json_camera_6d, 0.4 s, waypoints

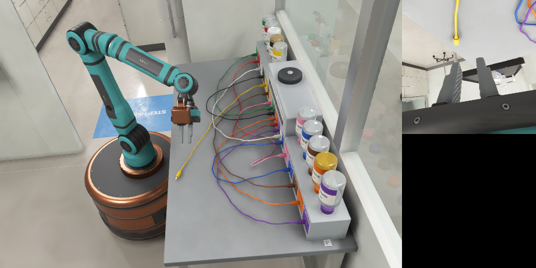R -62 25 1349, -1 100 -6, 98 0 -18, 22. Camera 1031, -11 -73 -68
{"arm": {"position": [-0.062, 0.025, 1.349], "rotation": [0.179, 0.060, 0.982, 0.984, 0.000, -0.179], "gripper": 0.022}}

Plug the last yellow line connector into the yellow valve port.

{"arm": {"position": [-0.085, 0.124, 1.347], "rotation": [0.341, 0.084, 0.936, 0.919, 0.178, -0.351], "gripper": 0.022}}
